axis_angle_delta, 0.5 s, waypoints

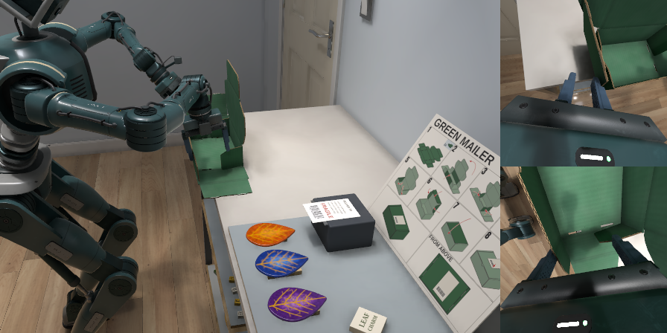R 471 -132 850, 15 1 -99, 99 4 15, 100. L 444 166 884, 64 -26 -73, -38 -92 0, 30. Base. Camera 328 -1344 1479, 19 85 -49, 98 -22 0

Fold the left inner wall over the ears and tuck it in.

right position: 0.0 -0.1 -0.8; rotation: -0.10 0.99 0.05 1.9; gripper: 10.0
left position: 7.1 -1.8 2.8; rotation: 0.35 0.92 0.20 5.9; gripper: 6.2
base: 0.0 0.0 0.0
